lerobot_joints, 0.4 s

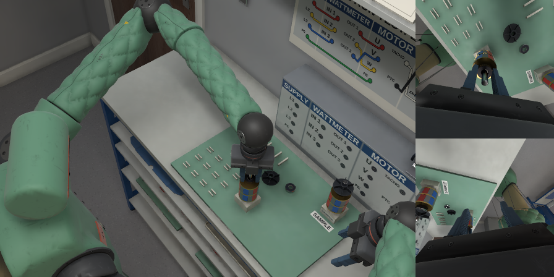R joints -36 112 47 107 136 -94 88, 618 -424 211, -27 37 -89, -81 -59 0, 68. L joints 112 20 -95 114 -71 85 -34, 582 -111 145, 1 1 -100, 81 -59 0, 30. Torso joints 512. Camera 94 -678 1246, 33 53 -78, 85 -53 0
{"right_j1.pos": -36.4, "right_j2.pos": 111.9, "right_j3.pos": 47.0, "right_j4.pos": 107.5, "right_j5.pos": 135.8, "right_j6.pos": -93.7, "right_j7.pos": 88.1, "right_grip.pos": 62, "left_j1.pos": 112.2, "left_j2.pos": 19.8, "left_j3.pos": -94.9, "left_j4.pos": 114.0, "left_j5.pos": -70.8, "left_j6.pos": 84.5, "left_j7.pos": -33.8, "left_grip.pos": 27, "t1.pos": 512.0}

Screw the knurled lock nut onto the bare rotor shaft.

{"right_j1.pos": -36.4, "right_j2.pos": 111.9, "right_j3.pos": 47.0, "right_j4.pos": 107.5, "right_j5.pos": 135.8, "right_j6.pos": -93.7, "right_j7.pos": 88.1, "right_grip.pos": 62, "left_j1.pos": 108.1, "left_j2.pos": 19.9, "left_j3.pos": -90.8, "left_j4.pos": 114.0, "left_j5.pos": -73.1, "left_j6.pos": 88.3, "left_j7.pos": -67.9, "left_grip.pos": 1, "t1.pos": 512.0}
